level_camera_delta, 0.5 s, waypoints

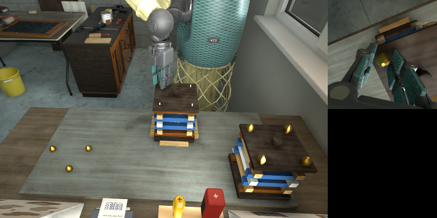R -10 464 690, 0 100 0, 76 0 -65, 32. Base. Camera 1514, 0 67 74, 100 0 0

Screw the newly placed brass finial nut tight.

R500501499500607499468 B500500500
